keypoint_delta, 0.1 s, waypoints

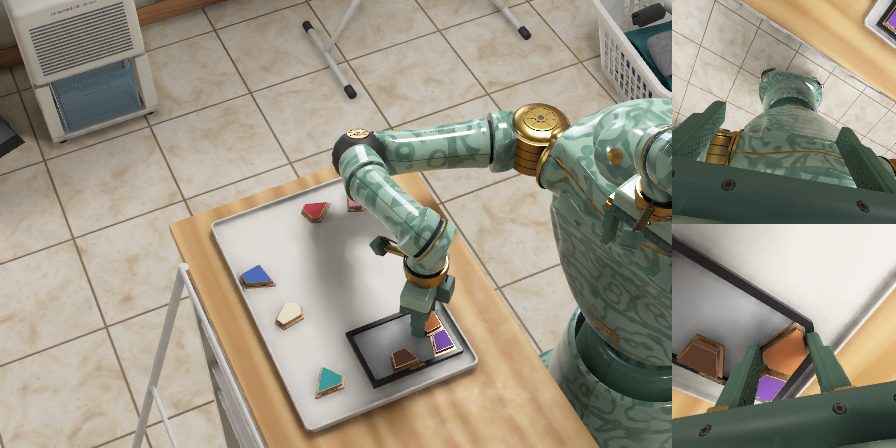R 85 1502 1032, 0 100 0, 37 0 93, 46. L 378 1230 932, 0 100 0, -65 0 76, 110. Camera 1530, -3 77 63, 100 4 0

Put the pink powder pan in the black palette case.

R500495499501500501500499502 L500500500499500499501500500
